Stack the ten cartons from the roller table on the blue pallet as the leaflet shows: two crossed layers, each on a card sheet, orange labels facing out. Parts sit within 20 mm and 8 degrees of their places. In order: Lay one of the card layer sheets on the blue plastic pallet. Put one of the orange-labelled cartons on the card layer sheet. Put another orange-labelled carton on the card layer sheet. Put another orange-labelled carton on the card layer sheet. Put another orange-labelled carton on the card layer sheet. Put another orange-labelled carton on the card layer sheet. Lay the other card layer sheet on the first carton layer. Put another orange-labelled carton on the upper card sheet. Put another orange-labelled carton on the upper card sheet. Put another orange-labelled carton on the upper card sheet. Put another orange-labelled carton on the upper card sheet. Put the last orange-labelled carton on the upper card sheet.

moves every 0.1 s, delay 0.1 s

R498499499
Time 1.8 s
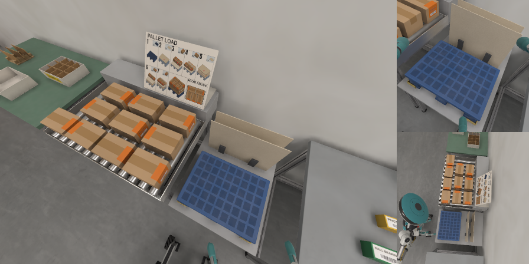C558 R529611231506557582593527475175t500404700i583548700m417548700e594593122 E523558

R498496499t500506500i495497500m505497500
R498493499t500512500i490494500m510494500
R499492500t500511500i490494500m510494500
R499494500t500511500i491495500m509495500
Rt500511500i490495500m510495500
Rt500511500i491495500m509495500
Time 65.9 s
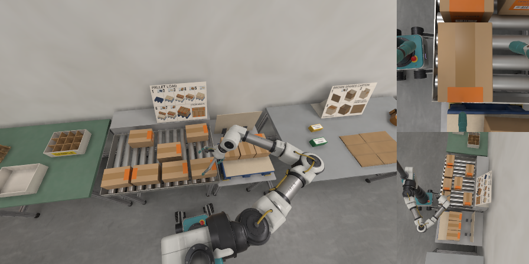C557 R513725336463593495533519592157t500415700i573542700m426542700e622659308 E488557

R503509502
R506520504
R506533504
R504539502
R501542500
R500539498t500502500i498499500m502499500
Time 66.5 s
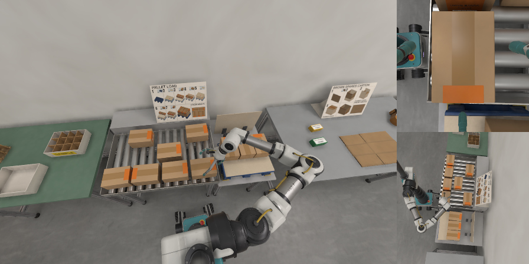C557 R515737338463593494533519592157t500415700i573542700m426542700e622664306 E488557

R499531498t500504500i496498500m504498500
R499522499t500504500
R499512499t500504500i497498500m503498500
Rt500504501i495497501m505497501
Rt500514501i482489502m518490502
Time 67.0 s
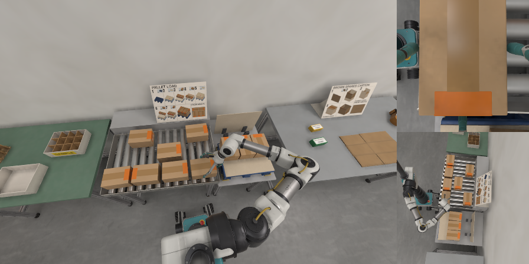C557 R515749338463593495533519592146t500420700i568539700m431539700e622667307 E488557

Rt500503499i498499499m502499499
Rt500496499i504502499m501500498
R499499499t500506501i493495501m506497500
Rt500523501i472483501m528484500
Rt500537499i454473497m543475496
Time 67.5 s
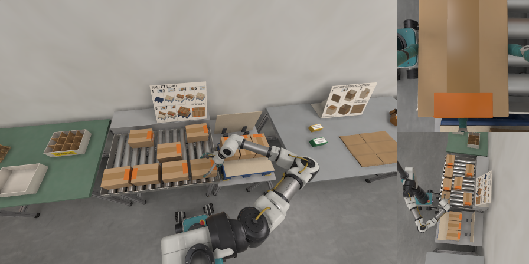C557 R515749338463593495533519592131t500426700i564538700m442533700e622667307 E488557

Rt500539499i451470496m544474495
R499497499m544474494
R499489499t500535499i453469496
R499479499
R499472499i454468496
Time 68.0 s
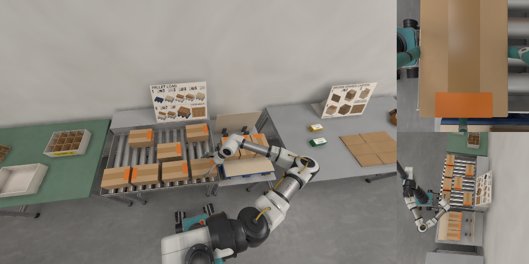C557 R515748338464593495534518592125t500430700i561538700m444533700e622666306 E488557

R499470499e504490496
R499478499e503491497
hold
hold
Ri455467495m545475494
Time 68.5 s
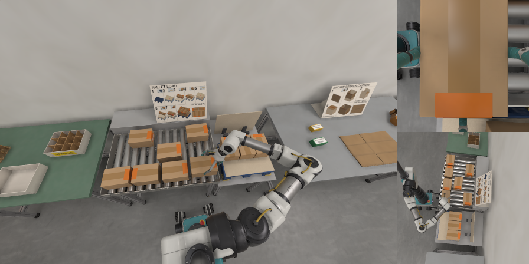C557 R515739338463593495534518592125t500430700i561538700m444533700e622663306 E488557

hold
R500497499500501501500
R503497500500505501500
R506496502500511501500
R510495505500519501500
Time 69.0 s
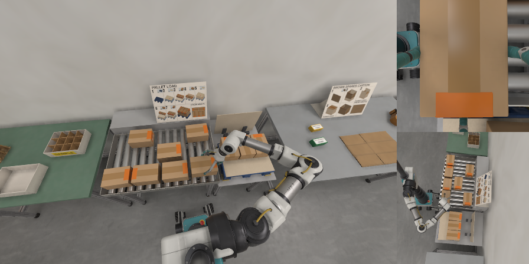C557 R515739338463593495535519592125t500430700i562537700m445533700e623663306 E488557

R514494508500527500500
R517494509500533500500
R518493510500536500500
R519493510500538500500
R519493510500538500500
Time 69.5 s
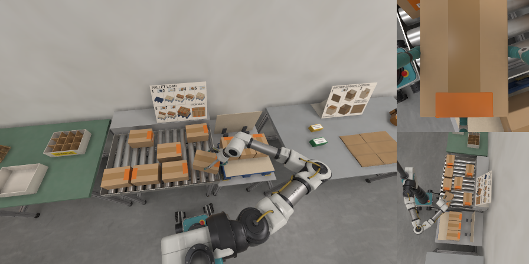C557 R523737343465593512573519566125t500430700i562537700m445533700e628661297 E488557

R518493509501538500500
R518493508501538500500
R518494506500538500500
R518495506500539500500e501495499
R517496505500539500500
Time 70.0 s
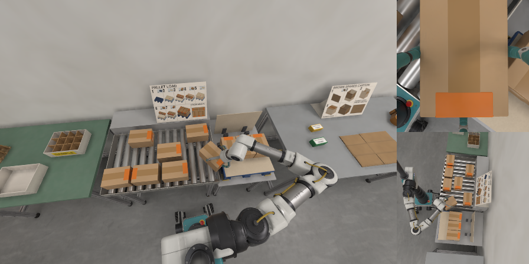C557 R532736349478593529597519514125t500430700i562537700m445533700e630660295 E488557

R517497503501539500500
R517498501501538500500
R517497501501538500500
R517497499500538500500
R517497498500539500500
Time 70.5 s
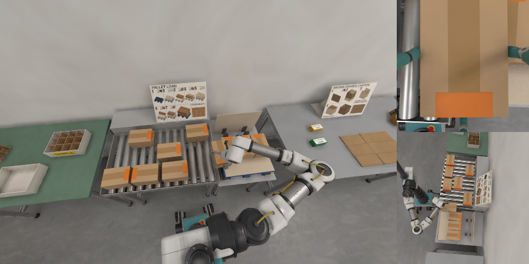C557 R542736351498593537588519457125t500430700i562537700m445533700e627660300 E488557

R517498496500539500500
R517498494500538499500e491499513
R518497493500538499500
R518497492501538499500
R519497490501539499500
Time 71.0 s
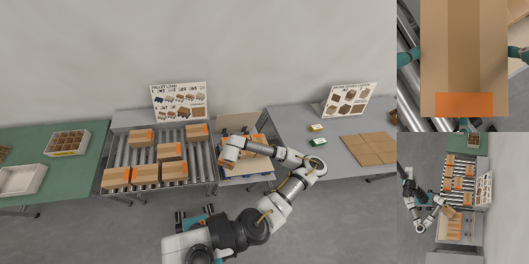C557 R551735349519593531549518415125t500430700i562537700m445533700e623660306 E488557

R518497488500539499500
R518497488500538500500
R519498487500537500500t500535499i454467495m543475494
R518498487500535499500
R516500488500531499500
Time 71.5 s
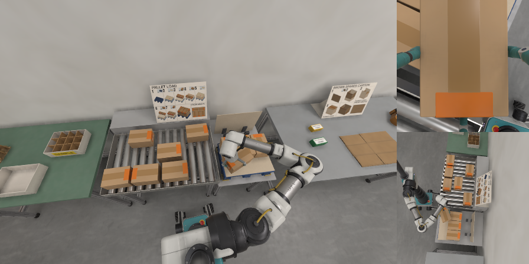C557 R561736344533593515494518402125t500430700i562537700m445533700e622662307 E488557

R512511491500524499500
R509525493500517499500
R504542495500509499500e498511500
R501551498501504499500e496514502
R499550500e495514503
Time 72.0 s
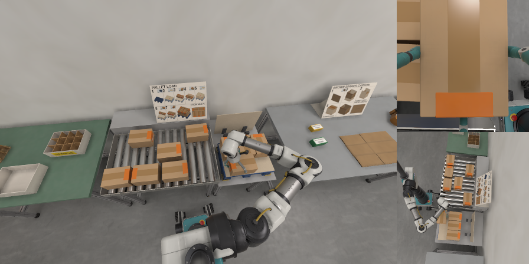C557 R566746340536593504465518408125t500430700i562537700m445533700e621666307 E488557

R499541502
R499529502
R499520502t500527500i466474499m533481497
R499510501t500509501i488491501m511493500
Rt500499500i501500500m499500500
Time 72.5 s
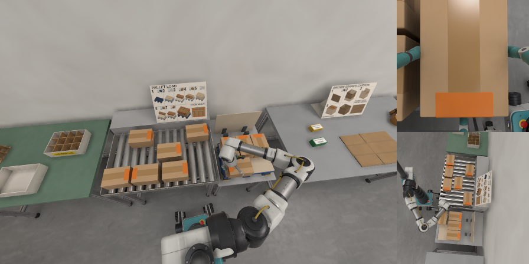C557 R566763342537593504464518408125t500430700i562537700m445533700e619671308 E488557

Rt500499500i500501500m499500500
Rt500499500i500501500m499501500
Rt500499500i500500501m498501500
Rt500496500i504501500m493503500
Rt500493500i507503500m489505500
Rt500495500i505502500
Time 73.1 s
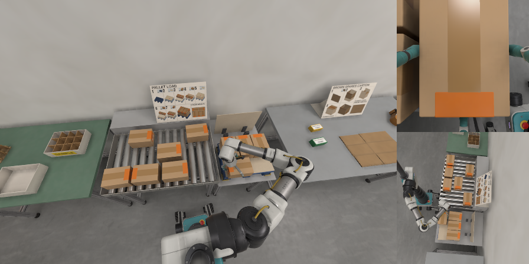C557 R566763342537593505464519408138t500424699i568540700m438537700e619671309 E488557

Ri501500500
R499498498501500500500i498498499
R499495498506500501500i497498499
R499492497512500501500i499499500
R500489497517500502500
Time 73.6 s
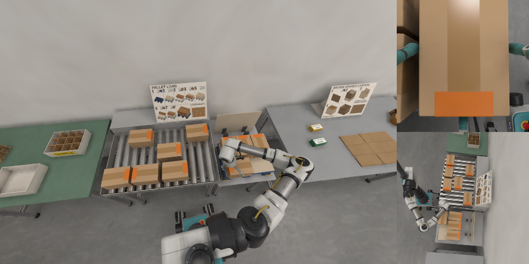C557 R566763342536593506464520409146t500420699i569540699m432540700e620671308 E488557

R500489498517500502500
R499491503512501501500
R498495508507501500500
R497497511503500500500
R498498510i497497500
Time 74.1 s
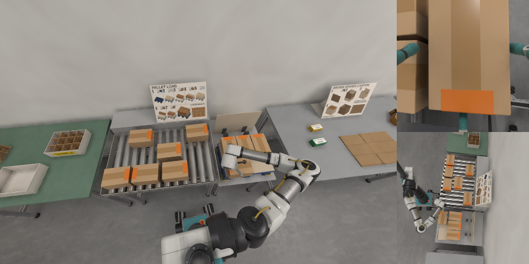C557 R566760345535590525463538415149t500420699i572543699m432540700e623669304 E488557

R498495505
R499492501499500500500i495495501
hold
R499495499i496495501
Ri496495501
